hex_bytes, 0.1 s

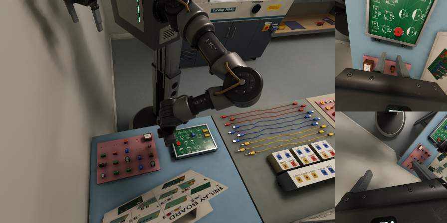R -285 299 626, 0 100 0, 88 0 -47, 110. L 31 729 361, 0 100 0, 24 0 -97, 28. Camera 813, 4 80 60, 100 -5 0

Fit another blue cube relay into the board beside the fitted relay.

8008008008008008000006EC82E800800800800BEB
